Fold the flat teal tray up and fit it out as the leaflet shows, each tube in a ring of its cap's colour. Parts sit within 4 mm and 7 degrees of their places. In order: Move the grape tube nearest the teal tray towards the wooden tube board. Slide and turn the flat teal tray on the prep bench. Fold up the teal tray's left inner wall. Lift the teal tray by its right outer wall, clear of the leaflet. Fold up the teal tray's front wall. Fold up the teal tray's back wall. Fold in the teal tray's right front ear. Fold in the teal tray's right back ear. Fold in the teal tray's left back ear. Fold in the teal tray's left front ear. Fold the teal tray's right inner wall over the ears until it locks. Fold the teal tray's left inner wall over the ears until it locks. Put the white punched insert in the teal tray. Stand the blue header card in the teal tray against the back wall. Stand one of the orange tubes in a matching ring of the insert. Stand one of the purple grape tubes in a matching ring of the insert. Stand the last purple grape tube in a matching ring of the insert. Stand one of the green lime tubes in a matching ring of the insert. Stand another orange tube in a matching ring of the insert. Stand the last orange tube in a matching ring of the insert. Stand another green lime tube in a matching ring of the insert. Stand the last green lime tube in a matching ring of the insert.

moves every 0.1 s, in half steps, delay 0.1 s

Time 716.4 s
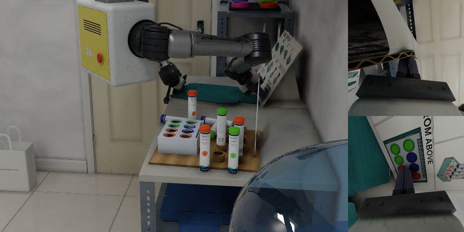C520 R597659753571569514570430487000e574591674 L503663804521553582413471541003e462595827

hold
hold
hold
hold
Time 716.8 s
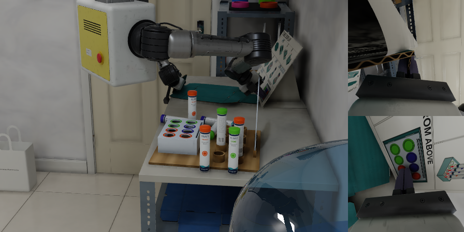C520 R597659753571569514570430487000e574591674 L503663804522552582414471541003e462595827

hold
R487498502 L502500501500500500519
R471492508503496499500
R473492533507484500500
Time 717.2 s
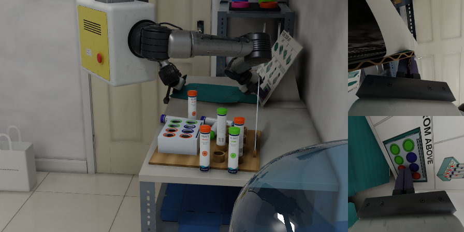C520 R595659753571569515570430487000e574591674 L503663804522552583414471541003e462595827

R486496557512472500500e495494516 L500502500497500501500
R494498571513466501500 L499504497489496507500
R498498572513466501500 L500508493475492513500
R503498556512472500500 L502510489470490514500
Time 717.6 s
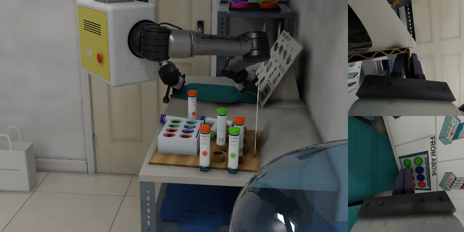C520 R592658766566567534572431496000e572591678 L502663804518557580414470541020e460594828

R504500540509478501500 L498510487469490516500e486486508
R503502521504486500500 L495512485468492518500e486486508
R505502508 L494512487466492517500e481490507
R503502502 L494512487466490517500
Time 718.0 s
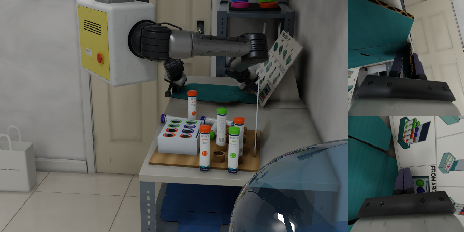C520 R593658774561565546572431502000e571592679 L502664803505574567414469541021e456591830

R504502500 L491512488465490518500
R507502500 L493510489467490519500
R506502499 L492510490468490518500
R504502500 L492508490468490518500
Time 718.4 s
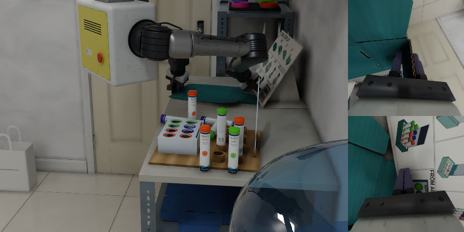C520 R594658775561565546572431502000e571592680 L501665801491587548415468542021e453590831

R504502500 L494506491469490516500
R504502500 L500506504474492515500
R507502500 L510504522480494513500
R509502501 L523504550485496509500
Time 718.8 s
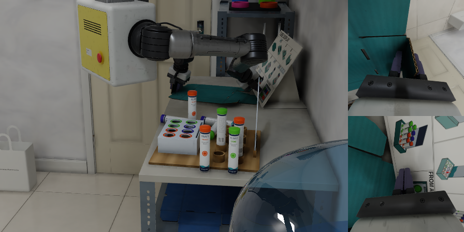C520 R595658775560565547572431502000e571593680 L501666801478593528416467543022e451589832

R509502501 L536504572489498507500
R506502501 L538504575490498508500
R506502501 L533504568491498506478
R508500503 L523504547495498504500
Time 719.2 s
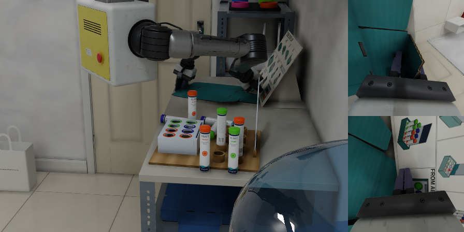C520 R597659775561565546572431502000e571593680 L508666815471594518417466545022e452589832

R506500501 L513504529499500502500
R506502501 L509506520
R506502501 L506506513500502500500
R509502501 Le506496499
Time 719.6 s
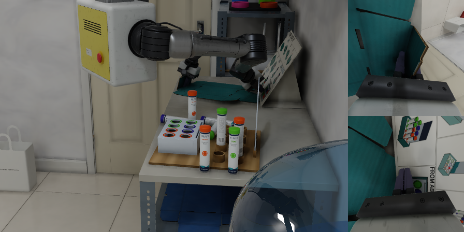C520 R598659776560565547572431502000e571593681 L511667821470594516418466545005e453590831

R510504499
R511504497
R511504497
R509504496
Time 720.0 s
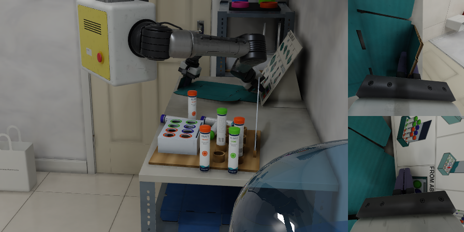C520 R599659776560565547572431502000e570593681 L512667821471594516419467548003e453589831

hold
hold
hold
hold
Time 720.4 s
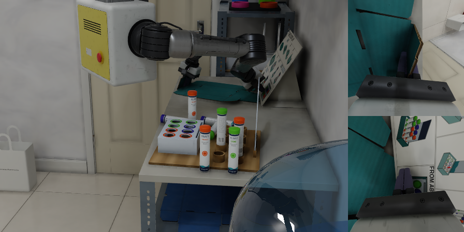C520 R599659776560565547572431502000e570593681 L512667821471594516419467548003e453589831

hold
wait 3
R513506494 L497502501
L497502498502494501500
R514506492 L495502497
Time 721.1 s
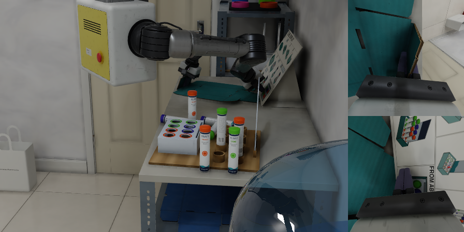C520 R598659776560565547572431502000e570593681 L512667821471594516419466548003e453589831

R517506492 L494502494502496501500
L494502491
R520506491 L492502490502498501500
L492502490502500501500
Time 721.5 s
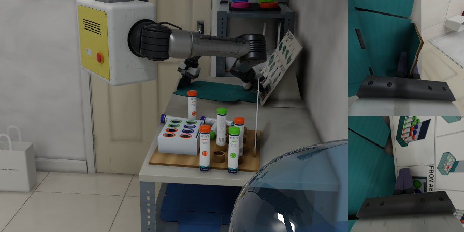C520 R598659776560565547573431502000e571593681 L511667820471594517419466547003e453589831

R522508490 L494502491
R524508491 L494502491501502503500
R527508491 L494502491
L494502491499504502500
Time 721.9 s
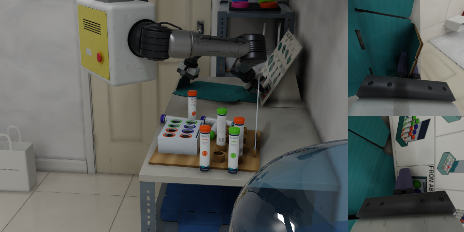C520 R598659776559565547573432503000e571593680 L510667819471594517418466547003e453589831

R528508489 L495502492
L495502492
hold
hold
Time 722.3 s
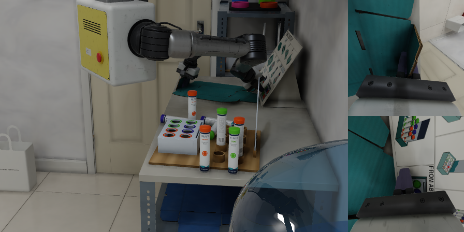C520 R598658776559565547573432503000e571593680 L510667818472594517418467547003e452589831

hold
hold
hold
hold
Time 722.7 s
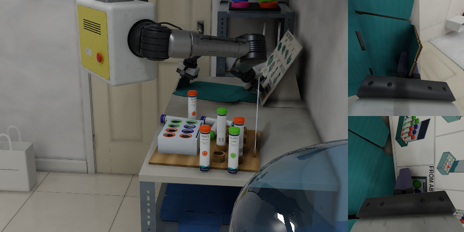C520 R598658776559565547573432502000e571593680 L510667818471594517418467547003e452589831

hold
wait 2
L496502495
L495502492
L494502491
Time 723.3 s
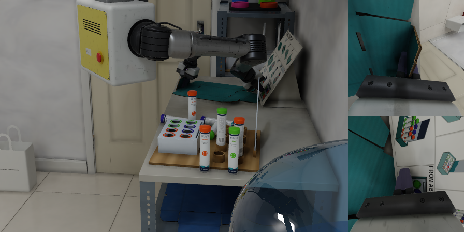C520 R598658776559565547573432502000e571593680 L510667818472594517418467547003e452589831

L492502490500502504500
L492502490
L493502489498502503500
L492502490
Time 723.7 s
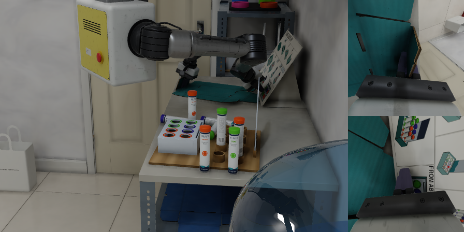C520 R598658775559565547573432502000e571593680 L509667817471594517418467546003e452589831

L492502490
L492502490501502503500
L492502490
hold
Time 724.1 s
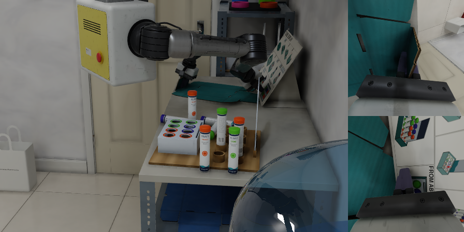C520 R598658775559565547573432502000e571593680 L508667816472594517417467546003e451589832

L494502494
hold
hold
hold
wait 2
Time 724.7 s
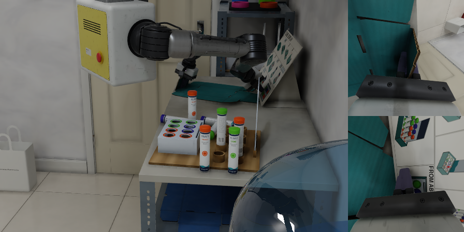C520 R598658776559565547573432502000e571593680 L508667815472594517417467546003e451589832

hold
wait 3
L494502494
L494502491500502504500
L494502491
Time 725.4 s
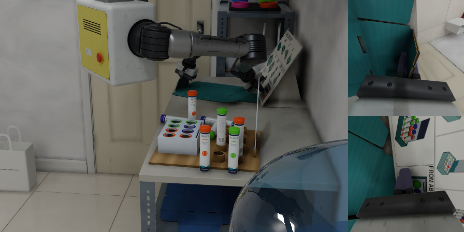C520 R598658776559565547573432502000e571593680 L508667815472594517417467545003e451589832

L494502491
L492502490
L491504488
L491504488498502503500
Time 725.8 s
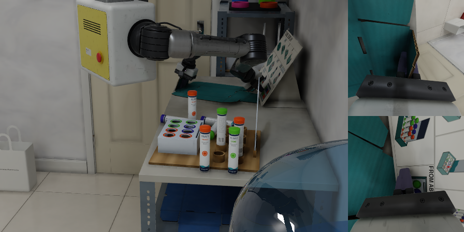C520 R598658775559565547573432502000e571593680 L507667814471594517417467545003e451589832

R532508494 L493502489498502503500
L494502491
L494502491
L494502491
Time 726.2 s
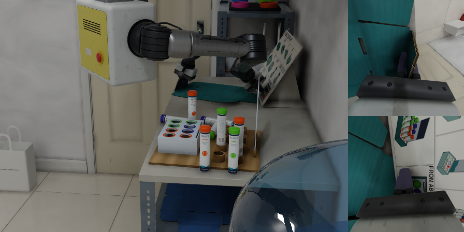C520 R598658775559566547573432502000e571593680 L507667813471594516417467544003e451590832

L494502491
hold
hold
hold
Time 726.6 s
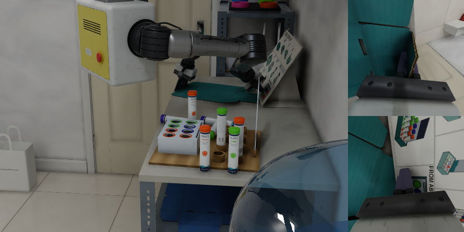C520 R598658775559566547573432502000e571593680 L506667813471594516417467544003e451590832

hold
hold
hold
hold
hold
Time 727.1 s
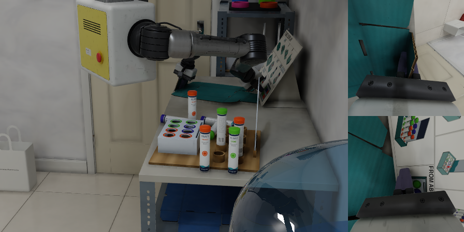C520 R598658775559566547573432502000e571593680 L506667813471594516417467544003e451590832

hold
hold
L494502494
L494502491500502504500
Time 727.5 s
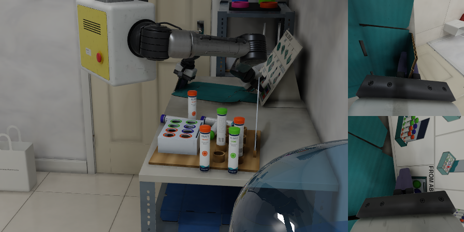C520 R598658775559565547573432502000e571593680 L506667813471594517417467544003e451590832

L494502491
L494504491
L494502491
L493502489498502503500
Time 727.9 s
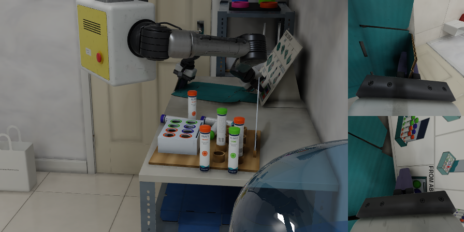C520 R598658775559566547573432502000e571593680 L506667812471594517417467544003e451590832

L493502489
L493504489
L493502489
hold
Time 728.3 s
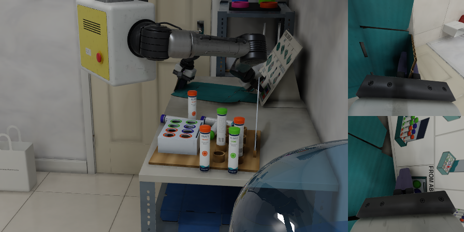C520 R597658775559566547573432502000e571593680 L505667811471594516416467543003e450590832

L494502491
hold
L495502492498502503500
hold
